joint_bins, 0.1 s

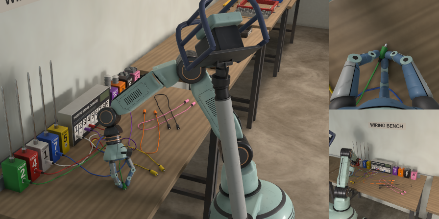R joints -25 12 106 22 63 -20, 326 262 12, -34 31 -89, 82 56 -12, 9, tips 0 -20 147, 9 5 147, -6 5 142. Torso joints 80. Base. Camera -301 1491 1005, 32 -84 -45, -93 -37 3

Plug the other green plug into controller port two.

128 128 128 128 128 128 0 128 131 127 125 125 127 131 126 126 128 128 128 128
